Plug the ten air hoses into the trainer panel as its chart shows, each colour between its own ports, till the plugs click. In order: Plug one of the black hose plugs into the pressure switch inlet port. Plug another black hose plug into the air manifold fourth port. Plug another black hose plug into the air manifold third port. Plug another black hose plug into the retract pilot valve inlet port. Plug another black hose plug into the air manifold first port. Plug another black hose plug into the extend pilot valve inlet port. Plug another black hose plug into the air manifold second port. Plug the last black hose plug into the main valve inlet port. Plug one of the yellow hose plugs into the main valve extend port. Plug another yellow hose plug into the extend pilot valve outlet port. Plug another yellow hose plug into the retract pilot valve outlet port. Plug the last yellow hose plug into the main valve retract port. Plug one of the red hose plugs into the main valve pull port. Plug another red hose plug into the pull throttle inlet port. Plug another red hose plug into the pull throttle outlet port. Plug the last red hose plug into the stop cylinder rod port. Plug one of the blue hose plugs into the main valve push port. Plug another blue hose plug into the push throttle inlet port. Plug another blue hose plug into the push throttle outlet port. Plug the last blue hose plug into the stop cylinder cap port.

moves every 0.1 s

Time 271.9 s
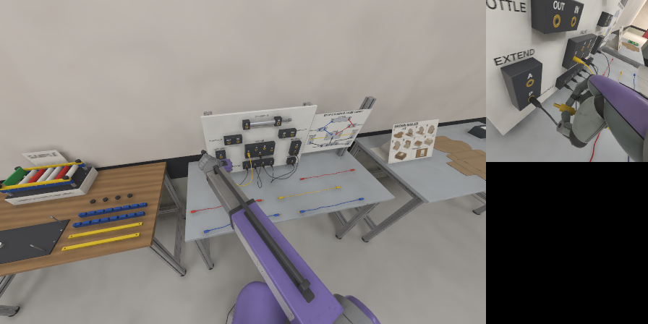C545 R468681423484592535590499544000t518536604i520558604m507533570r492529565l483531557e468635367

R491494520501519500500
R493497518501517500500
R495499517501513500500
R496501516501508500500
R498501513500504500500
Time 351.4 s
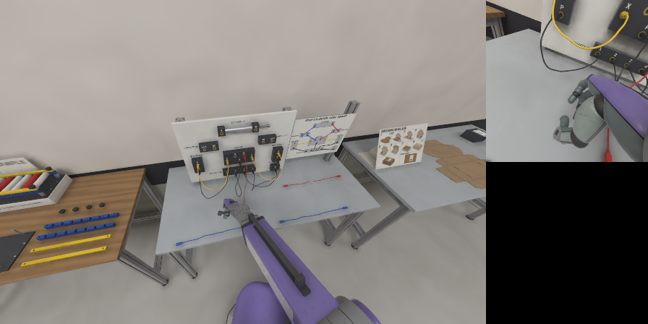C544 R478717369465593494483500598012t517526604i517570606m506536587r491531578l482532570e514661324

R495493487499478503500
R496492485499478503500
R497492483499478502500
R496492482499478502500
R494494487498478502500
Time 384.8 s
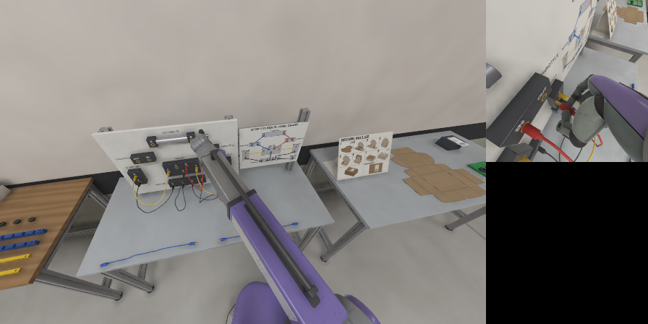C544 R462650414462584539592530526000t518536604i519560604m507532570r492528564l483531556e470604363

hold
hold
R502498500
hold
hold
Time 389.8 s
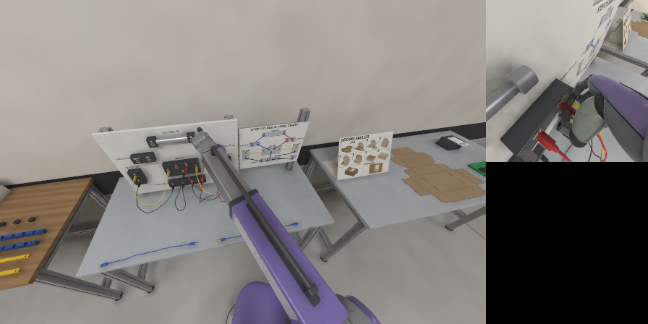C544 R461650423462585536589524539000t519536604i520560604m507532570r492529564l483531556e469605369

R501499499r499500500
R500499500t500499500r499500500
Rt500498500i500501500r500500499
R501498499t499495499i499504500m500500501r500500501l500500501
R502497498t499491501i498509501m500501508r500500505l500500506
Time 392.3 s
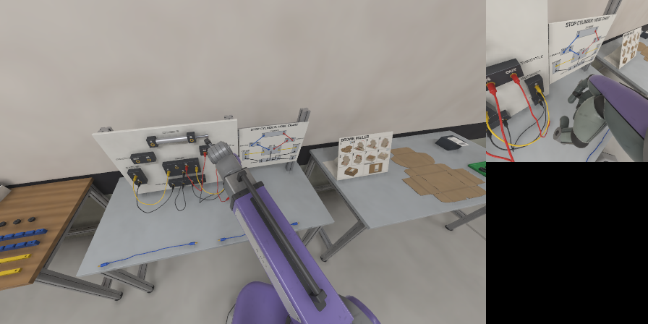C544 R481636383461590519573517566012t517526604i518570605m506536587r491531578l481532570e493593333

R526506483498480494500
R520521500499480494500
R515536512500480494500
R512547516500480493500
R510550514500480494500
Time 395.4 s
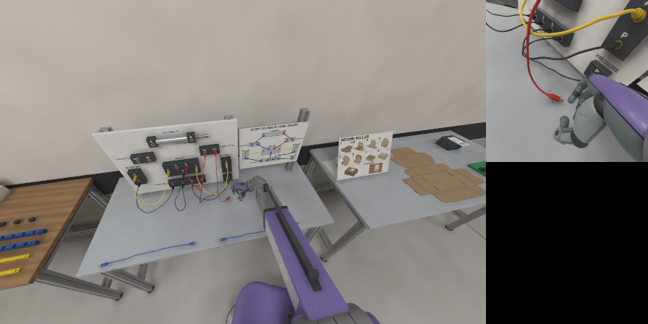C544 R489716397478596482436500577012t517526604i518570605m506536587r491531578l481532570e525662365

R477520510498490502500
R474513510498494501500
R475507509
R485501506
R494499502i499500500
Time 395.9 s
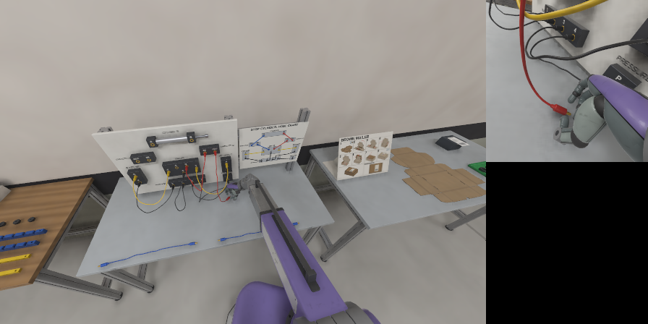C544 R477724402478594475426501567012t517526604i518570605m506536587r491531578l481532570e516669375

hold
hold
hold
R497499495501501501500
R495499492
R495504492
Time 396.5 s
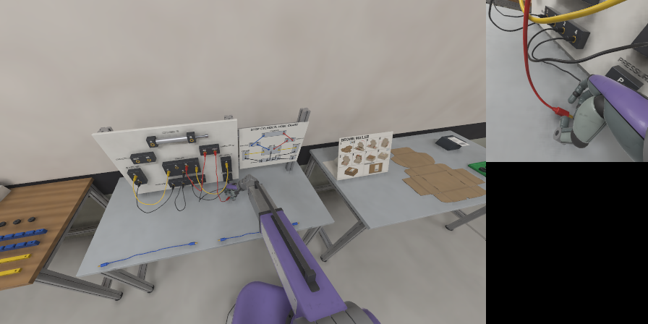C544 R476724401477595476427499568012t517526604i517570605m506536587r491531578l481532570e515669373

R498509495
R499511498
R500508499
R500505499
R501503499
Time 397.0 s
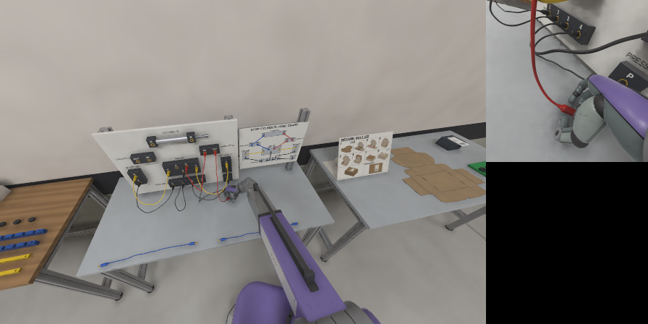C544 R475728400477595477427499568012t517526604i517570605m506536587r491531578l481532570e515673372

hold
hold
hold
Rt501503500i501496499
Rt501505500i501495499
Ri501495499
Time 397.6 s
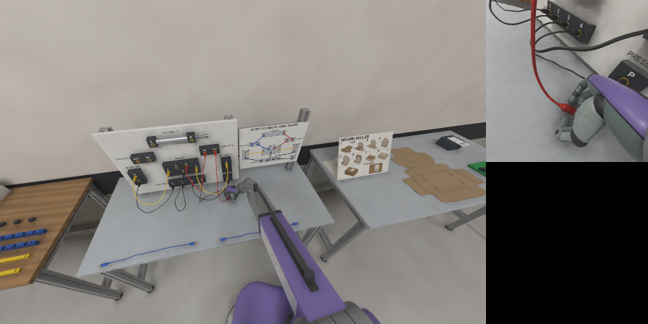C544 R475729400477595477427499568009t518528604i518567605m506536587r491531578l481532570e515673372

Rt500503500i500495500
Ri500496500
Rt500502500i501495499
Rt500502500i501495499
Rt500503500i501495499
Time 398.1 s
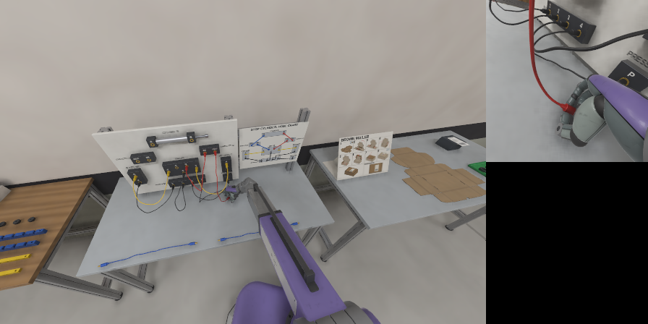C544 R475729400477595477427499568001t518532604i519560604m506536587r491531578l481532570e515673372

Ri500498500
Rt500502498i500498498m500500499l501500500
Rt501506496i501495496m500498496r500499496l501500497
Rt501508496i502492495l502499496
Rm500498496r500499496
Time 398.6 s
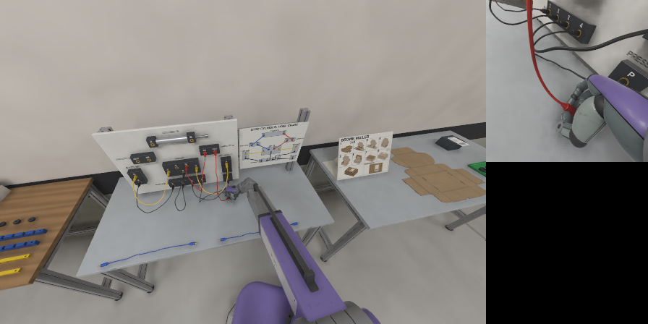C544 R475729400477595477427499568000t518535603i519558603m506535584r491531575l482532567e515673372

Rt500508497i501491495m500498496r500499496l502500496
Rm500498496r500499496l501500496
Rm501499496r500499496l501499496
Rt500507496m501499496r500499496l501499496
R501498499m500499496r500499496l501500496
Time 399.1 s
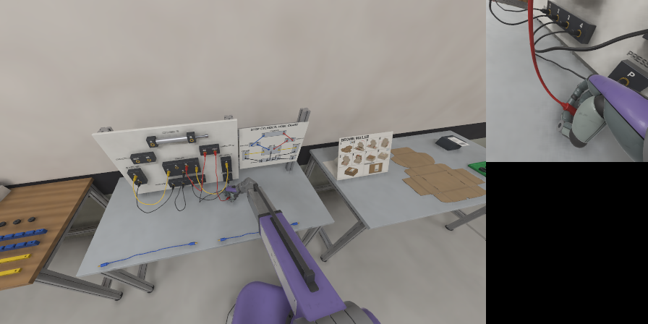C544 R475729400477595477427499568000t518536604i519558604m507532578r492529570l483530561e515673372

R505494497m500499496r500499496
R509491494500501500500m500499496r500499496l500500498
R510490492500505500500
R509493491500511500500m500500497r500500497l500500499
R509495491500516500500
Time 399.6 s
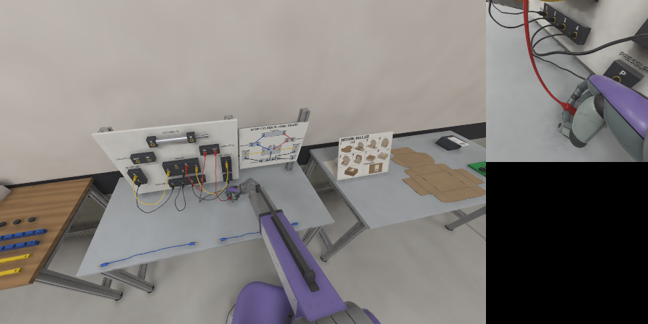C544 R478726397476594478432500573000t518536604i519558604m507531572r492528566l483530557e517670367

R509497491500519500500
R508497491500520500500m500501498r500501497
R507497491500521500500
R507497490500521500500
R507497490501521500500
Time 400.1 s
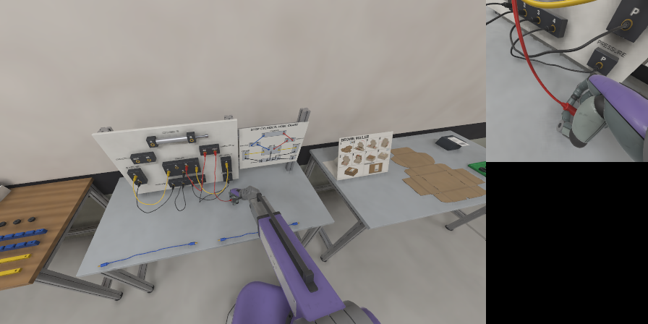C544 R482725393470594487460500592000t518536604i519558604m507532570r492529564l483531556e517669354

R507497489501521500500
R506497489500521500500
R504498489500521500500
R504498489500521500500
R502498488500521500500
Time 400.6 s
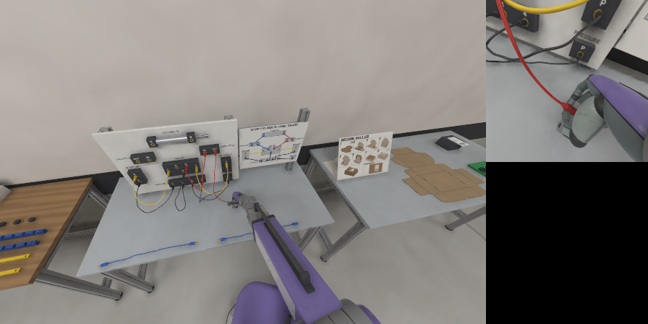C544 R484724389467594499495500600000t518536604i519558604m507532570r492529564l483531556e513667340

R501498488500521500500
R499498488500521500500
R499498488500521500500
R498498489500521500500
R497498489500521500500
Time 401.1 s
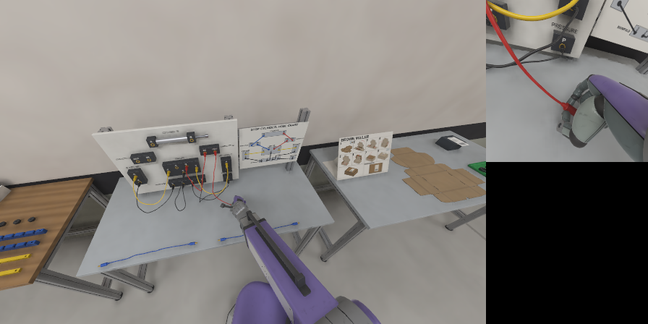C544 R484723384468594510529500596000t518536604i519558604m507532570r492529564l483531556e505666331

R496498490500521500500
R495499490500521500500
R494499491500522501500
R493500492500522501500
R492500493500521500500
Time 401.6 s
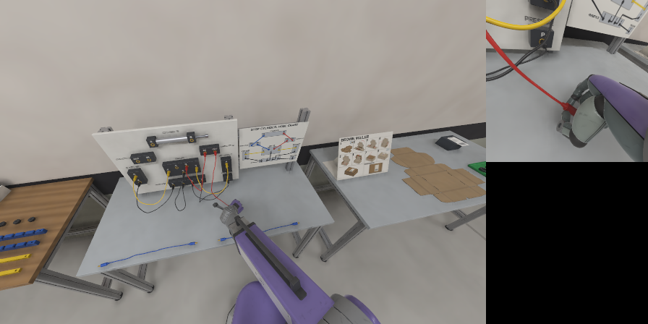C544 R481723380473594521561500579000t518536604i519558604m507532570r492529564l483531556e493666326

R491500494500521500500
R490501496500521500500
R489501497500521500500
R489502498499521500500
R490502498499521500500
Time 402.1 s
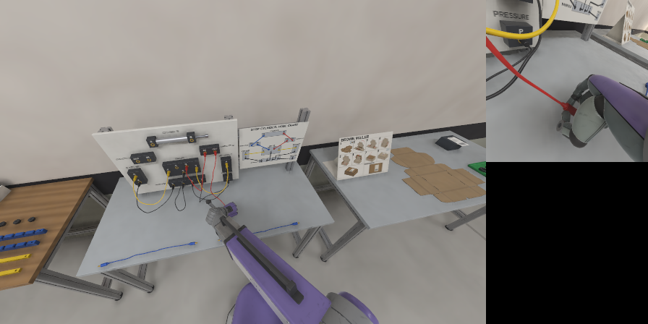C544 R476724378482594530585500552000t518536604i519558604m507532570r492529564l483531556e478668328

R491504499500520500500
R492505499500518500500
R494506499500515500500
R497507499499511500500
R500508500
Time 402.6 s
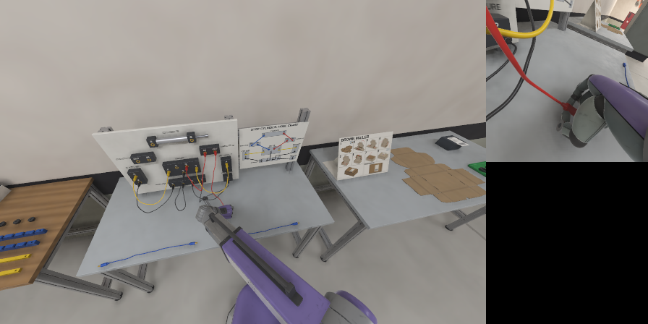C544 R473726378491594534596500527000t518536604i519558604m507532570r492529564l483531556e467671333

R501508500500502501500
hold
R500501499500500500500
hold
Rt500507495i502491496
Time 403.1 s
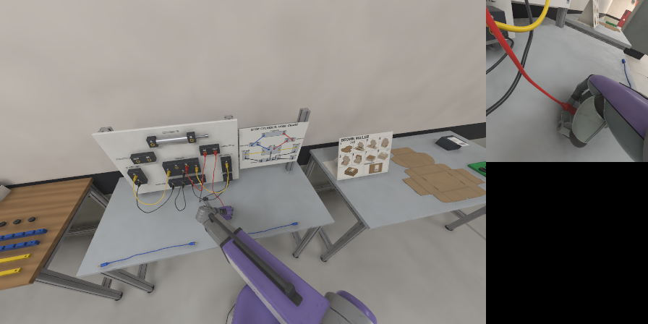C544 R473729378491594534597500525000t518536604i519558604m507532570r492529564l483531556e467673333

R501499500
hold
hold
R501499501
Ri501490494
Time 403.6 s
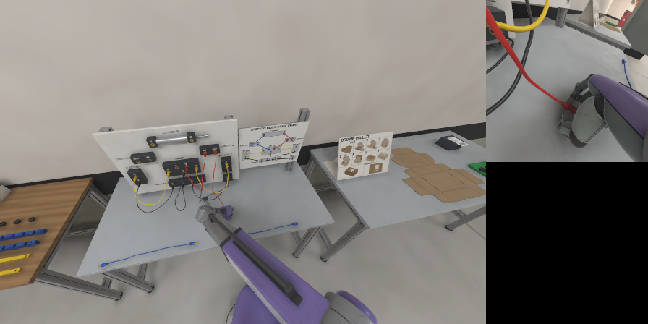C544 R473729378491594534597500525000t518537602i520559605m507532570r492529564l483531556e467673333

hold
hold
hold
Rt500504499i500492495r500500499
R500500500t500501499i500497498
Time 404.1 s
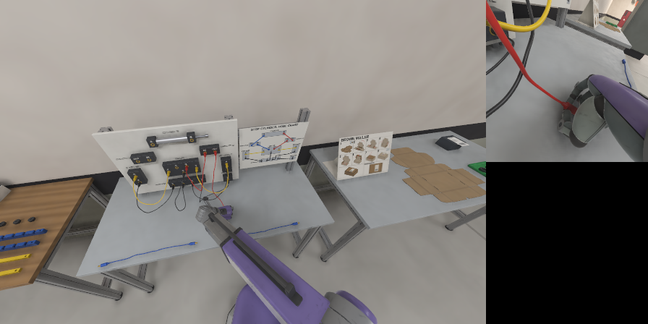C544 R473729378491594534597500525000t518537603i520559605m507532570r492529564l483531556e467673334

Rt500499500i501500500r499500500
R501500499i501500500r499500500
Rt500499500i501500500r500500499
Rt500499500i500501500r500500499
Rt500496501i500503500
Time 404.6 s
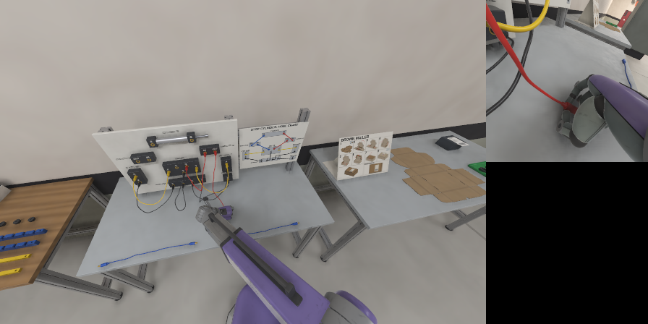C544 R473729378491594534597500525000t518536603i521561606m507532570r492529564l483531556e467673333

Rt499493500i498507500m500501505r500500503l500500503
Rt499491501i497509500m500502509r500501506l500500505
Rt500493502i498506500m499502509l500501510
Rt500497501m499503509l500501506
Ri499500499m499502507r499501503
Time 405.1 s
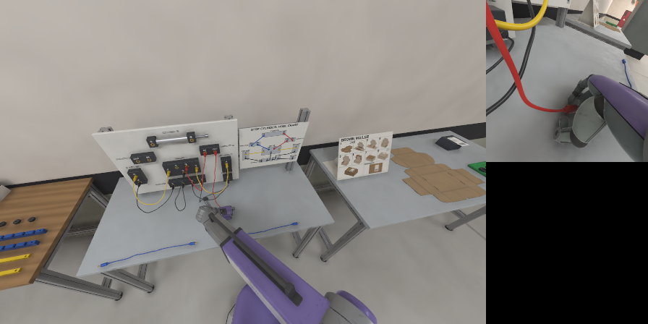C544 R473729378491594534597500525012t517526605i518570606m506535580r492530571l482531564e467673333

Rm500501506r499501503l500501502
Rm500501504r499501503l500501503
Ri500499500r500501503
Rr500501503l500501502
Rm500500501l500501502
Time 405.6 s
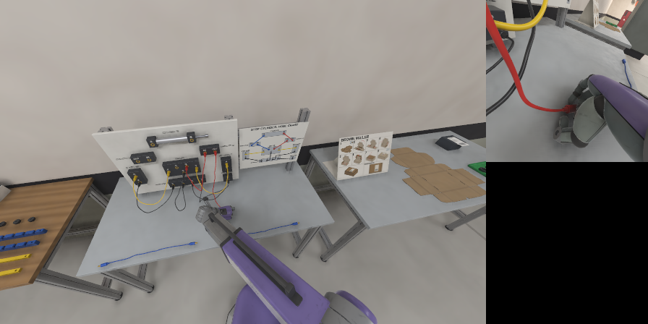C544 R473729378491594534597500525012t517526604i517570605m506536586r492531576l482532567e467673333

Rr500500502l500500504
R500498500
Rl500500501
R501497500l500500501
R501494498
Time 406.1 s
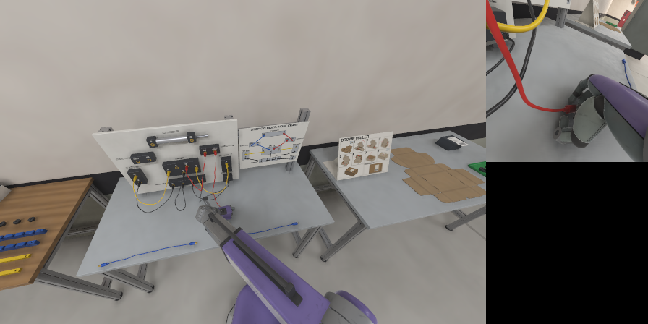C544 R473729378491594534597500525012t517526604i517569605m506536587r492532578l482532570e467672334

R502490496
R502485493
R503482490
R504480484
R504481481
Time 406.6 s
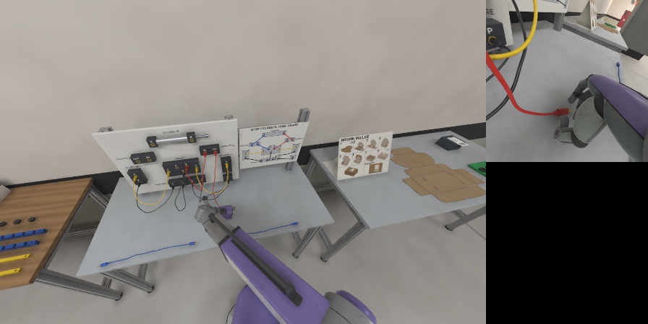C544 R474722374491594534597500525012t517526604i517569605m506536587r492532578l481532571e468666329

R503487486
hold
R501499499
hold
hold
R501493500499496500500
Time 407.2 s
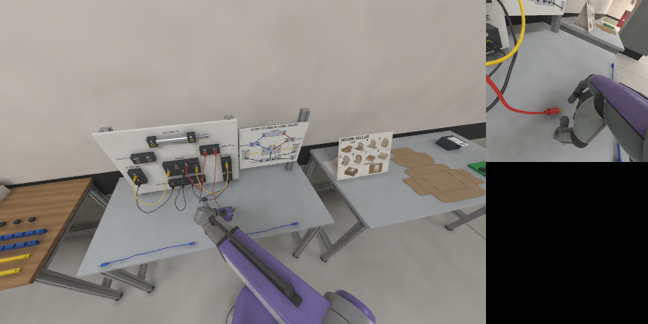C544 R474718371491594534597500525012t517526604i517569605m506536587r492532578l481532571e469663326

R501486499499490500500
R503479496498485500500
R504477491498481499500
R505478485498480499500
R505483480498479499500
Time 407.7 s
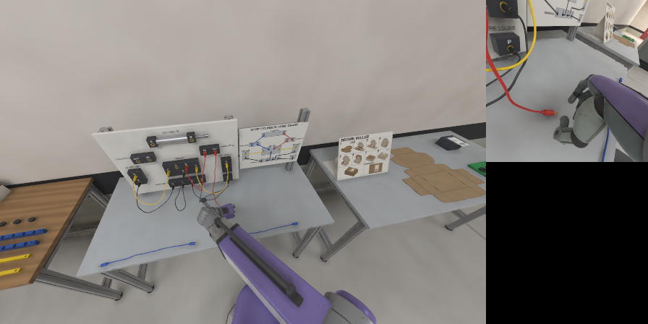C544 R475710367485595528588500548012t517526604i517569605m506536587r492532578l481532571e476655320

R500489482498479499500
R494495488498479499500
R487499495498479498500
R484502499499479498500
R483503500499479498500
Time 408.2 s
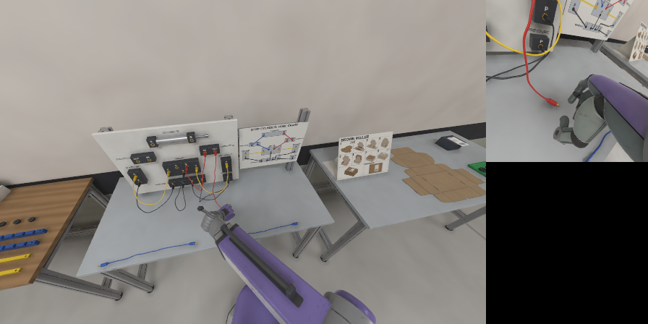C544 R471708362480596518565500576012t517526604i517569605m506536587r492532578l481532571e482652312

R483504499499480499500
R484504498499480499500
R484505497499479498500
R486505497499479498500
R486505497499479498500
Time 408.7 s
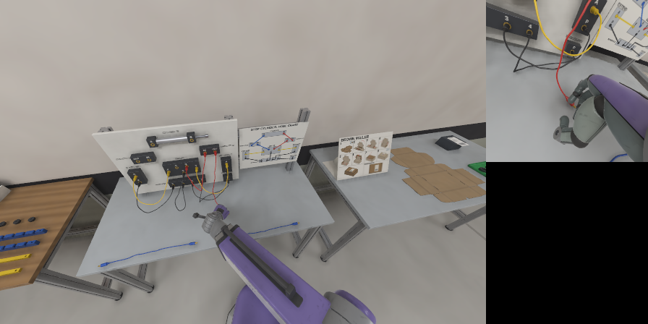C544 R463710361479597509538499592012t517526604i517569605m506536587r492532578l481532571e483654312

R487504496499479498500
R488504495499479498500
R489504495500479498500
R491504495500480498500
R492504494500480498500
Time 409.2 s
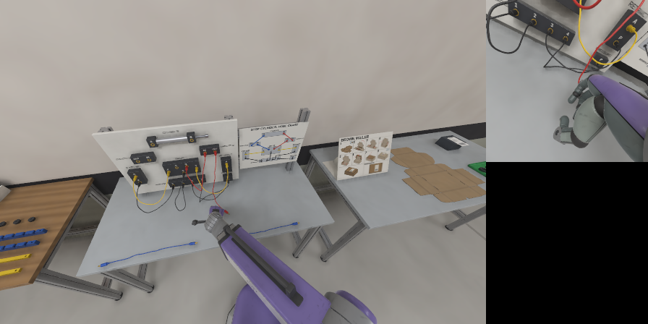C544 R456713359482598500500500600012t517526604i517569605m506536587r492532578l481532571e485655313

R493504494500480498500
R494503494500479498500
R496503494501479498500
R501503497501479498500
R508502501501479498500
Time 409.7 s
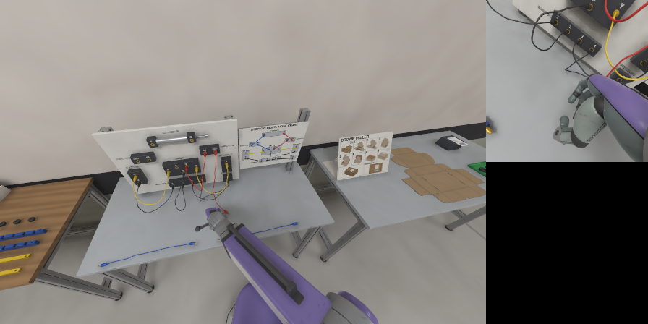C544 R454715356487599496466500594012t517526604i517569605m506536587r492532578l481532571e488656315

R519499509501479498500
R527495515501479498500
R529492515501479498500
R527490511502479498500
R524490506502479498500
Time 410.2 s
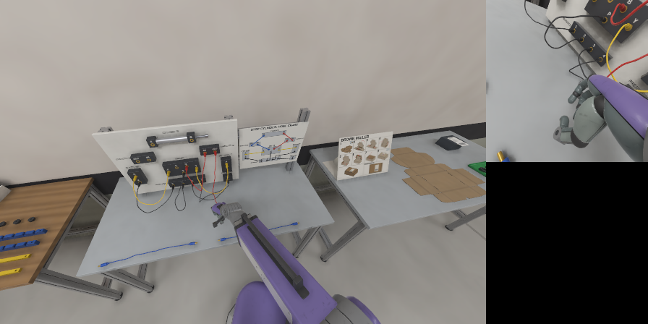C544 R465713361492600494436500577012t517526604i517569605m506536587r492532578l481532571e501654325

R522490503502479498500
R519491501502479498500
R518491498502479498500
R516492496503479498500
R514492494503479499500
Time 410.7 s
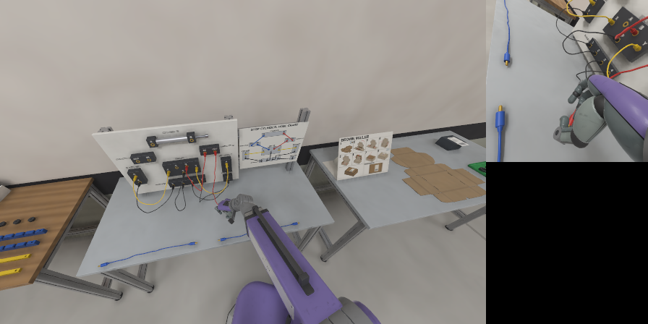C544 R474709361497600496413500549012t517526604i517569605m506536587r492532578l481532571e511651330

R512492493502479499500
R511492491502479499500
R511493490502479499500
R510494490502479499500
R508496492502479499500
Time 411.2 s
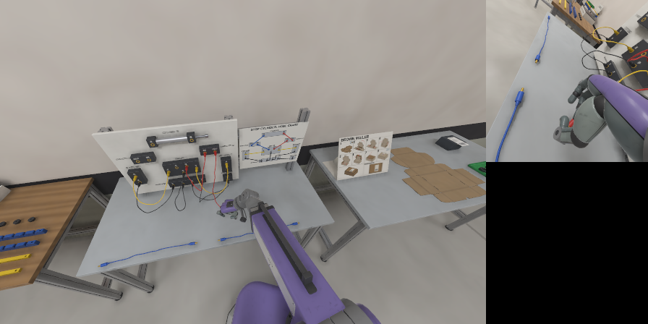C544 R479705357499600500401499516012t517526604i517569605m506536587r492532578l481532571e515648333

R506498497502480500500
R502502507502480500500
R498506518502479500500
R495509524503479500500
R494510526503479501500
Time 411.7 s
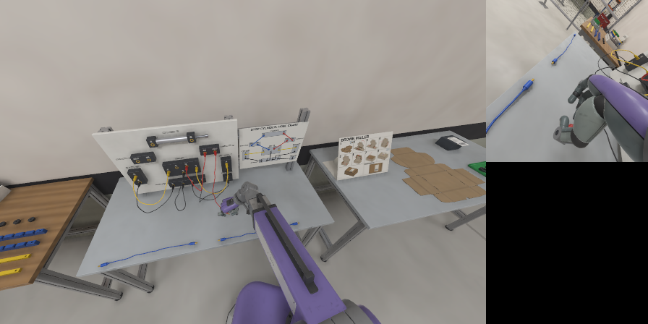C544 R479707362499600504402500481012t517526604i517569605m506536587r492532578l481532571e514650346

R494510524503480501500
R494512523502480501500
R494514521502479501500
R493517519502479501500
R492518515502481501500
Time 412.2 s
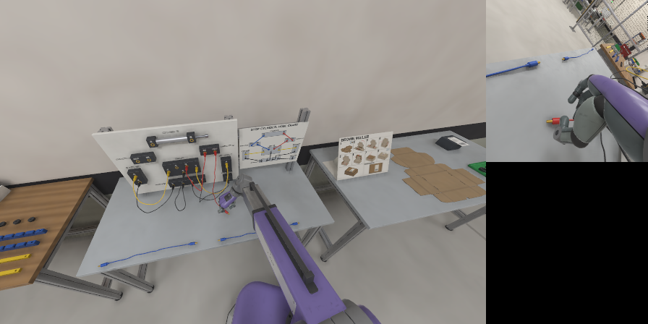C544 R476714373495600507415500447012t517526604i517569605m506536587r492532578l481532571e508656364

R492518511502483502500
R494516508502485502500
R495512506502488501500
R497507503
hold
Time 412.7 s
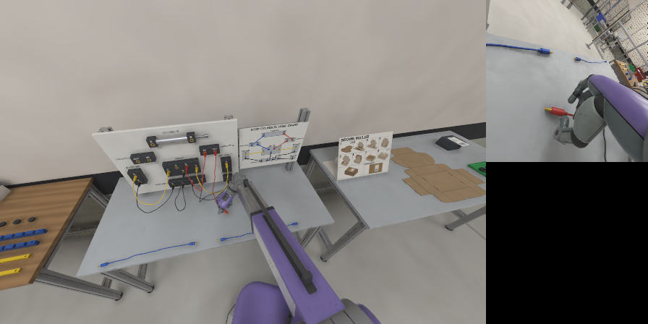C544 R473721377491599509429500430012t517526604i517569605m506536587r492532578l481532571e502663372

R501499499500500500500
hold
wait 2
R500503499500499500500
R500507499500498500500
R500511499
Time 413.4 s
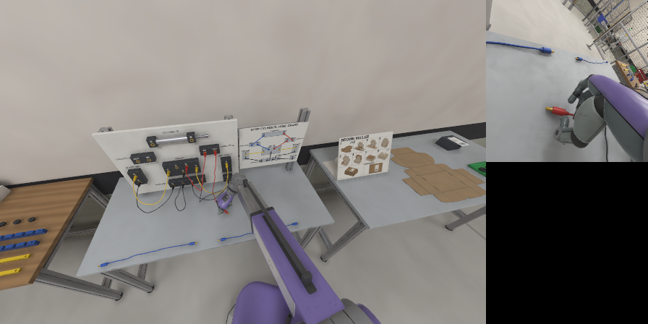C544 R473723377491599508430500429012t517526604i517569605m506536587r492532578l481532571e502664373

R501513499
R501511499
R501508499
R500505499
R500503499
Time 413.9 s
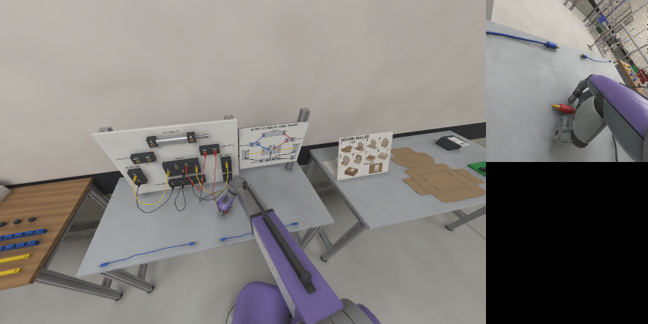C544 R473728377491599508430500428012t517526604i517569605m506536587r492532578l481532571e502669373

hold
hold
R501499500
hold
hold
Rt500504500i500497500
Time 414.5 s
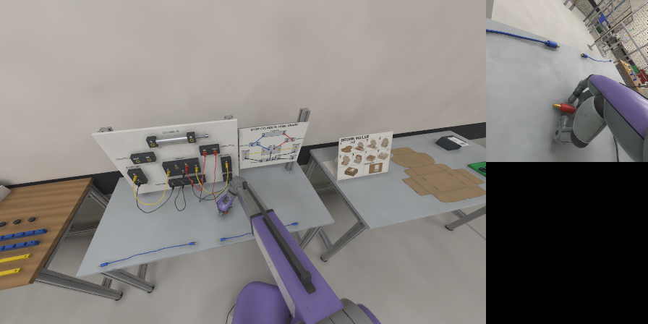C544 R473728377491599508430500428012t517526604i517569605m506536587r492532578l481532571e502669373

Rt500505500i500495500
hold
Ri501495499
Rt500502500i501495499
Ri501495499
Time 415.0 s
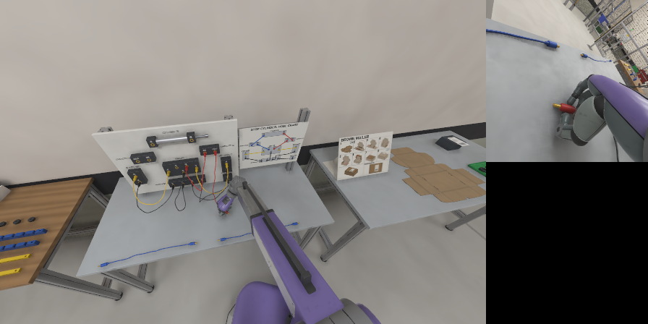C544 R473728377491599508430500428003t517531604i518563605m506536587r492532578l481532571e502669373

Rt500502500i500495499
Rt500503500i500495499
Rt500501500i500499500
Rt501505497i501495497m500500498r500499498l501500499
Rt501510494i502490494m500498496r500499496l502499496
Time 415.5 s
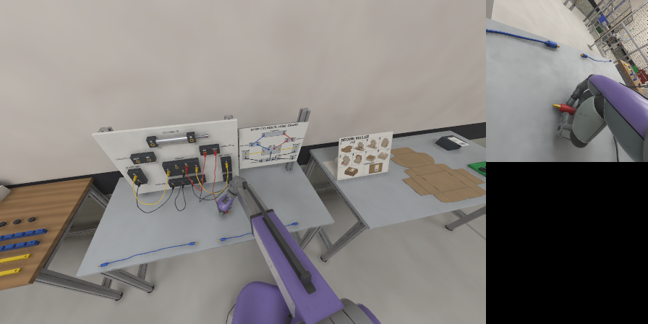C544 R473728377491599508430500428000t517533604i519559604m506536586r492531578l482532570e502669373

Rt502513492i503487491m500498496
Rm500498496r500499496l502499496
Rt501514493i503486490m500498496r500499496l502500496
Rm500499496r500499496l501499496
Rm500499496r500499496l501499496
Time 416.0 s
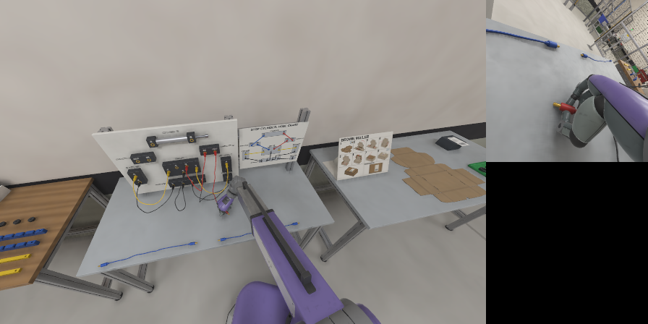C544 R473728377491599508430500428000t518536604i519558604m506533580r492530572l483531563e502669373

Rm500499496r500499496l501499496
R501498499m500499496r500499496
R501495499m500499496r500499496
R501490499t502513492m500499496r500499496l500501499
R500483499
